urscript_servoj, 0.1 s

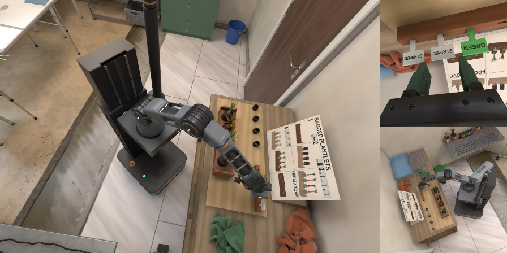R joints -7 49 73 35 28 -52, 715 135 122, 51 34 -79, -54 84 1, 52. Torso joints 518. Base. Camera 468 -260 965, -25 41 -88, 74 67 11
servoj([-0.1278, 0.8569, 1.2752, 0.6161, 0.4849, -0.9159])
rq_move(114)
set_torso([0.518])
set_base([0.000, 0.000, 0.0000])

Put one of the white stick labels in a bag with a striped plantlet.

servoj([-0.1298, 0.8733, 1.2683, 0.6239, 0.4770, -0.9274])
set_base([0.000, 0.000, 0.0001])
